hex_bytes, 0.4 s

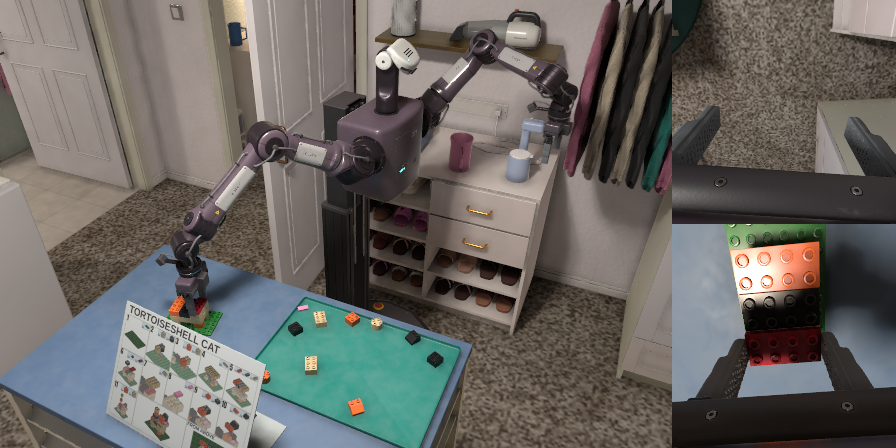R -433 1119 1226, 0 100 0, 21 0 98, 63. L 691 898 1687, 0 100 0, 57 0 82, 110. Base. Camera 2036, -2 57 82, 100 3 0

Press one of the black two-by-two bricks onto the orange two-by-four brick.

7F88087C7800800800500800800800800800800000800800800
